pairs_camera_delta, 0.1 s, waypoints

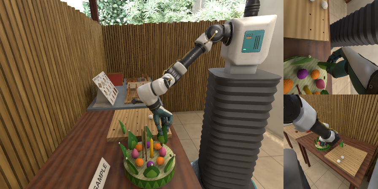R 103 186 680, 11 99 -10, 67 -1 74, 9, tips 15 35 124, 24 59 125, 6 59 125, -11 43 56, -22 42 51. Base. Camera 493, -4 -94 -33

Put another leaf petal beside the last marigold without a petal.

position x=+0 y=+5 z=+2 rotation rx=+0.1 ry=+0.5 rz=+0.3 grip=-9 thumb thumb_x=+0 thumb_y=+11 thumb_z=-4 index index_x=-1 index_y=-5 index_z=-2 middle middle_x=+0 middle_y=-7 middle_z=-3 ring ring_x=+1 ring_y=-1 ring_z=+0 little little_x=+0 little_y=+0 little_z=+0 | base forward=+0 left=+0 turn_left=+0.0
